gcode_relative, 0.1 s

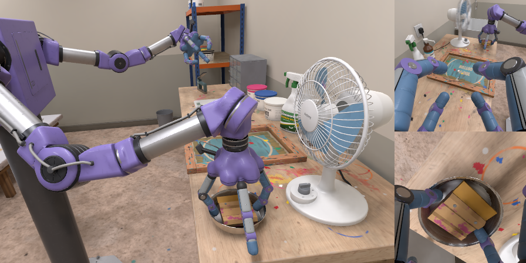R 630 -549 40, 2 0 -100, 98 -20 2, 90, tips 0 -55 179, 144 0 160, 0 54 179, -146 0 158. L 793 200 345, 13 -93 -34, -66 -33 67, 70, tips 0 45 179, 45 0 179, 0 -45 179, -45 0 179. Camera 409 -1011 485, 25 88 -40, 96 -29 -6

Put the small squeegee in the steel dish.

T1 G91 G1 X-0.2 Y-0.8 Z3.6 A0.0 B0.0 C0.0 S121.5
T2 G91 G1 X0.0 Y0.0 Z0.0 A0.0 B0.0 C0.0 S70.1
